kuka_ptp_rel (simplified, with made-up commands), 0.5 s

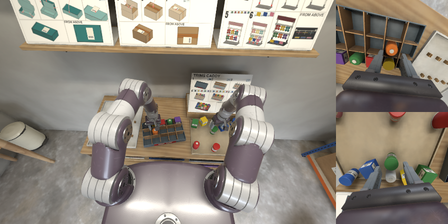R joints 18 56 26 74 1 23 -32, 475 -322 928, 0 1 -100, -21 98 1, 60. L joints -11 46 37 78 0 19 24, 444 115 936, -2 1 -100, -22 98 1, 48. Torso joints 891. Base. Camera 15 2 1755, 57 2 -82, 4 -100 0

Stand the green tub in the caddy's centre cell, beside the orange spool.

R: PTP_REL {A1 -0.08, A2 6.34, A3 -0.37, A4 -4.71, A5 -1.16, A6 -1.27, A7 1.13}
L: PTP_REL {A1 0.05, A2 0.02, A3 0.09, A4 0.04, A5 -0.01, A6 -0.17, A7 -0.04}
